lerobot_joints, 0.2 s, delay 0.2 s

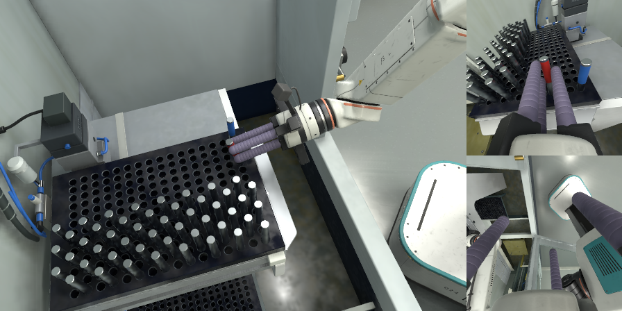R joints 136 17 81 100 100 107 -135, 430 63 291, 0 0 -100, 0 -100 0, 116. L joints 136 28 -6 115 1 82 136, 655 558 73, 69 69 -21, 71 -71 0, 22. Torso joints 791. Camera 413 882 660, 34 -44 -83, -86 -50 -9
{"right_j1.pos": 136.0, "right_j2.pos": 16.7, "right_j3.pos": 80.5, "right_j4.pos": 100.2, "right_j5.pos": 99.9, "right_j6.pos": 106.8, "right_j7.pos": -135.1, "right_grip.pos": 100, "left_j1.pos": 136.1, "left_j2.pos": 28.1, "left_j3.pos": -6.3, "left_j4.pos": 115.5, "left_j5.pos": 0.6, "left_j6.pos": 82.0, "left_j7.pos": 135.9, "left_grip.pos": 19, "t1.pos": 790.8}

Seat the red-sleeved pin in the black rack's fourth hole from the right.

{"right_j1.pos": 135.9, "right_j2.pos": 16.7, "right_j3.pos": 80.5, "right_j4.pos": 100.2, "right_j5.pos": 99.9, "right_j6.pos": 106.7, "right_j7.pos": -135.1, "right_grip.pos": 100, "left_j1.pos": 131.2, "left_j2.pos": 24.1, "left_j3.pos": -7.3, "left_j4.pos": 115.0, "left_j5.pos": -3.7, "left_j6.pos": 90.6, "left_j7.pos": 139.3, "left_grip.pos": 0, "t1.pos": 791.6}
